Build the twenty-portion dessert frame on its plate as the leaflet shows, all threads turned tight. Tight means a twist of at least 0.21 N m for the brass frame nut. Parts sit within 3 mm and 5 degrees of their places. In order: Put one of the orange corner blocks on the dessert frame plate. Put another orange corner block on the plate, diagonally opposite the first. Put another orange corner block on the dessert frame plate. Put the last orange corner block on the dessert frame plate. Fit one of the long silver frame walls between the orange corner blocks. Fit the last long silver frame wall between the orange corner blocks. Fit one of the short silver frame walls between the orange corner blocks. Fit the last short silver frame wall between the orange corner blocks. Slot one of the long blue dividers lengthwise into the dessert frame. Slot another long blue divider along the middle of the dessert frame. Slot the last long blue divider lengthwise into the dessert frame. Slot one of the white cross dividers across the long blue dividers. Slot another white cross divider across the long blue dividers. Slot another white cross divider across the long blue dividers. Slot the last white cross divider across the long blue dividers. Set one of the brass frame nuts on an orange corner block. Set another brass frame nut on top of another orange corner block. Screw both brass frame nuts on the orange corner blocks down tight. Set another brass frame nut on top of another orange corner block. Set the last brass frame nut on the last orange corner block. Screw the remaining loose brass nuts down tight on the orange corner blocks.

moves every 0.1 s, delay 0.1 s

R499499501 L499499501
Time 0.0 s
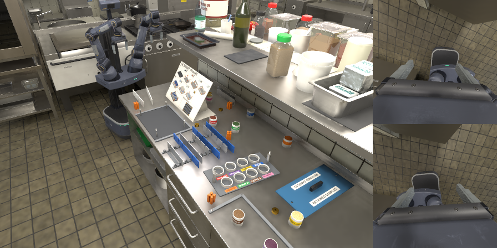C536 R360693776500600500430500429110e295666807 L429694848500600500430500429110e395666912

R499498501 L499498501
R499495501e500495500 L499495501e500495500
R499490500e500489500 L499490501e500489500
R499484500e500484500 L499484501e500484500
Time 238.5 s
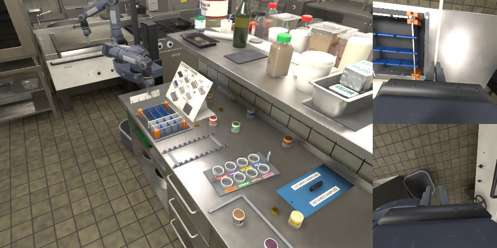C536 R271695838500600500461500592018e342604840 L435726646500600501450499586003e370659683

L532502462e540513479
L531503462e541514482
L530505463e542516484
L528506466e542516487
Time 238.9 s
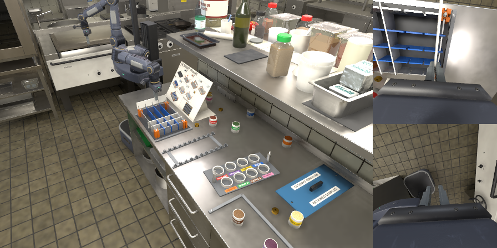C536 R271695838500600500461500592018e342603840 L449728629500600501450499586003e389666674

L523505472e538514491
L519504477e534513494
L514503483
L509502489
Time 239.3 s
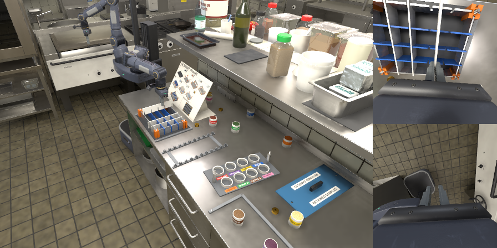C536 R271695838500600500461500592018e342604840 L459730617500600501450499586003e404671671

L504501496
hold
hold
hold
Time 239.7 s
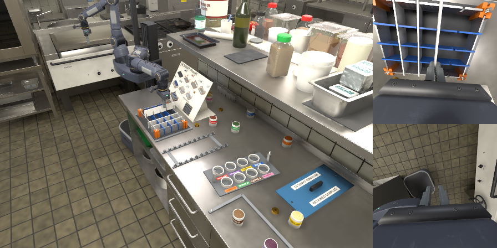C536 R271695838500600500461500592018e342604840 L460731614500600500450500586003e406672671

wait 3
L499497502
hold
L499498502
hold
hold
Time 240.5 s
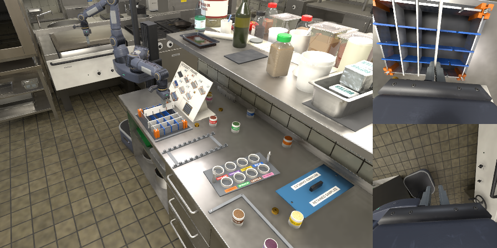C536 R271695838500600500461500592018e342604840 L460731615500600500450500586003e406672671

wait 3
L500502502
L500506502500501500500
L500510501
L500511501
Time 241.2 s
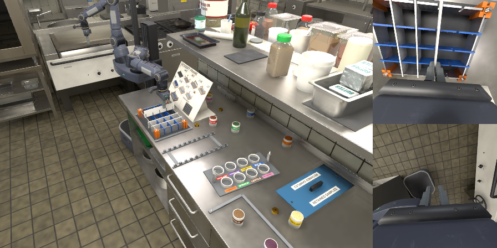C536 R271695838500600500461500592018e342604840 L460734615500600501450500587003e406673671

L500511501499500500500
L500511502
L501509502
L500508501
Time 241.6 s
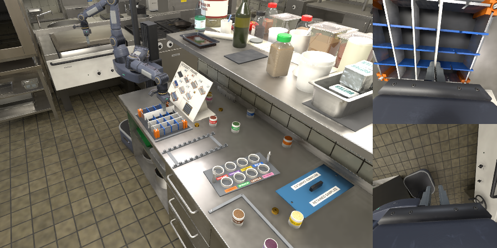C536 R271695838500600500461500592018e342604840 L460739615500600500450500587003e405675671

L500508501
L500509502e498509499
L501509502
L500508501
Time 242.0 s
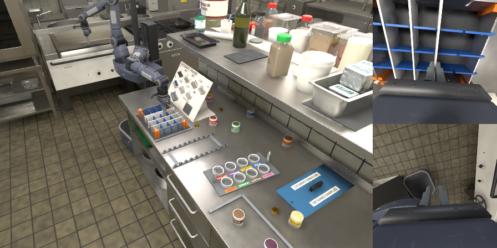C536 R271695838500600500461500592018e342604840 L460744615500600500450500587003e405678670

L500505501
L500504502
L500502502
hold
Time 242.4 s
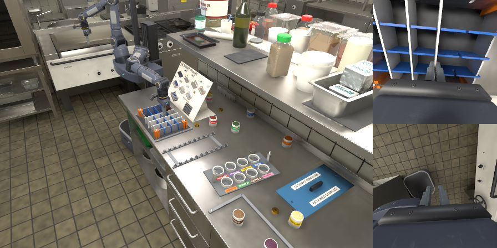C536 R271695838500600500461500592018e342604840 L460746615500600500450500587003e405679670

hold
L500500501500500500515
hold
hold
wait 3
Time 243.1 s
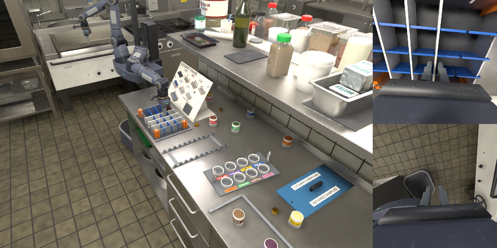C536 R271695838500600500461500592018e342604840 L460746615500600500450500587018e405679670

L500493502
L500485502
L499475504500498500505
L497466507500496500500
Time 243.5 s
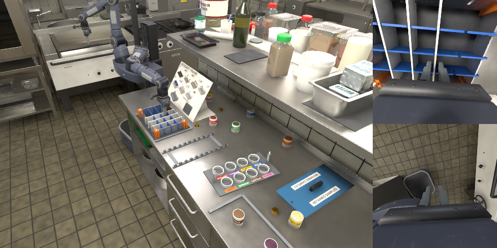C536 R271695838500600500461500592018e342604840 L460742615500600500450500587018e404676671

L490468517500490500500e479481504
L481481531500482500500e462484506
L474492540500476500500e452485510
L473497545500473500500e452488513
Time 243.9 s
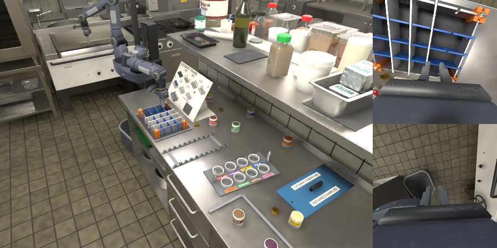C536 R271695838500600500461500592018e342604840 L454732624500600500434500575023e390668674

L472499546500472500500e454490515
L471501546501472500500e456493517
L471502546501472501500e460495518
L471503544501473501500e461498520
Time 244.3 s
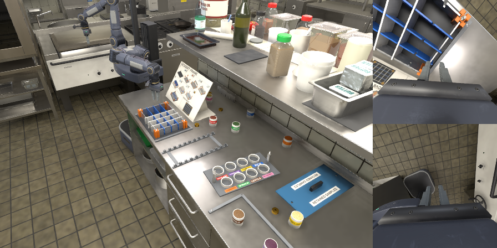C536 R271695838500600500461500592018e342604840 L441732644500600499409501541023e371664681

L470505544501472500500e461500522
L469506544501472500500e461503524
L470507542501473500500e463505525
L470508541500473500500e465506527
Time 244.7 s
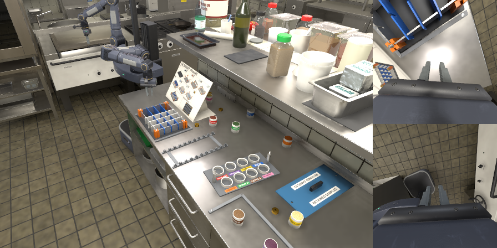C536 R271695838500600500461500592018e342604840 L428734662500600500400500501023e354665692

L471508538500475500500e468507528
L475507533501478501500e473507525
L479506529501481501500e478506523
L483505524500484500500e482505521
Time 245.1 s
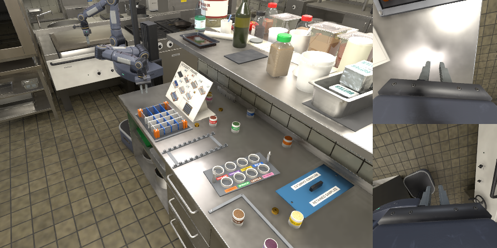C536 R271695838500600500461500592018e342604840 L416737678500600500406500465023e342667703

L487504517500488500500e486504517
L491503512501492501500e490503511
L495501508501496501500
L499500503
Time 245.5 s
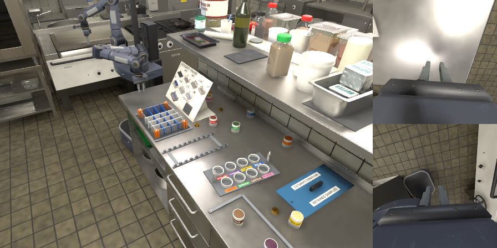C536 R271695838500600500461500592018e342604840 L411739685500600500413500450023e337669709

L501500501500500500500
L501500500
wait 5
L501500500
hold
L501500500
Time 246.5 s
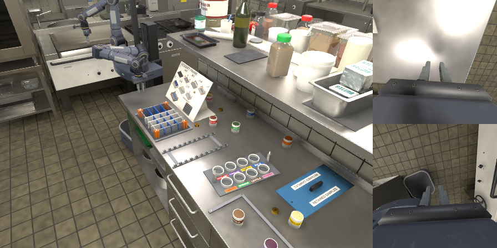C536 R271695838500600500461500592018e342604840 L411739685500600500413500450023e337669709

L501500500
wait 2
B496500500
B488500500
B479501500
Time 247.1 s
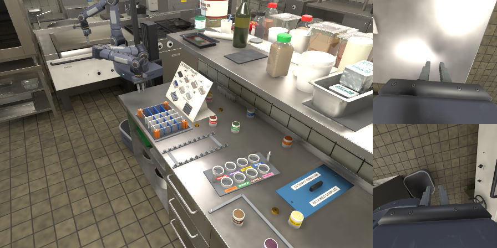C536 R272696839500600500461500592018e344604842 L412739686500600500413500450023e339669710

B471501500
B464501500
B457501500
B451501500
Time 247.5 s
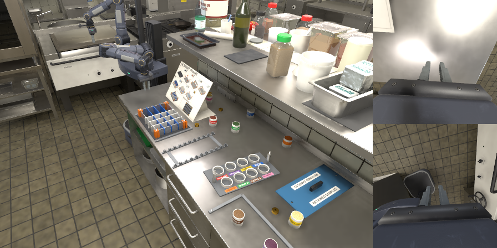C536 R285695849500600500461500592018e356604851 L424739695500600500413500450023e351669719

B443501500
B439501500
B434502500
B432502500
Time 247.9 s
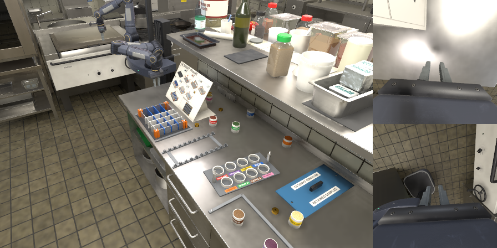C536 R305695865500600500461500592018e377604868 L445739712500600500413500450023e372669736

B431502500
B431501500
B431501500
B432502500
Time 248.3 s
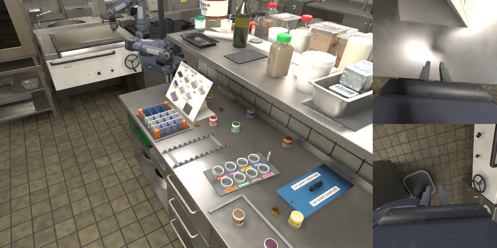C536 R329695884500600500461500592018e401604887 L469739731500600500413500450023e396669755

B436502500
B439501500
B442501500
B448501500
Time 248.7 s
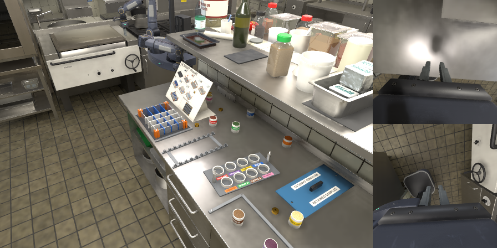C536 R351695901500600500461500592018e422604904 L490739748500600500413500450023e417669771

B454501500
B463501500
B469501500
B478501500
